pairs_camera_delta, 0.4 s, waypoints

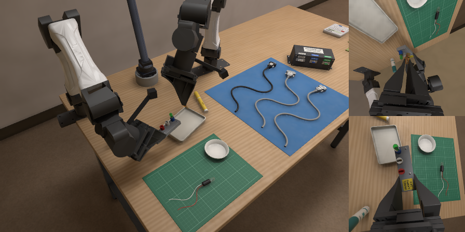R -45 53 755, 57 38 73, 68 28 -68, 33. L 31 -44 749, -33 89 31, 9 36 -93, 9. Camera 673, -1 -71 -70

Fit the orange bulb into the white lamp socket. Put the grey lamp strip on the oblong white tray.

R: position x=+1 y=-8 z=-5 rotation rx=-0.1 ry=+11.9 rz=+4.7 grip=-9 | L: position x=-42 y=+6 z=-20 rotation rx=+0.3 ry=-12.9 rz=+8.1 grip=-4
